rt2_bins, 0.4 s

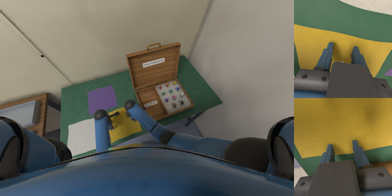R 399 109 26, 0 -1 -100, 93 37 -1, 44. L 329 285 27, 0 0 -100, 93 37 0, 45. Base. Head 0 60. Camera 97 0 874, 50 0 -87, 0 -100 0

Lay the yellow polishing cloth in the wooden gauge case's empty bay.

0 129 128 120 128 128 128 135 128 128 120 128 128 128 134 128 128 128 128 128
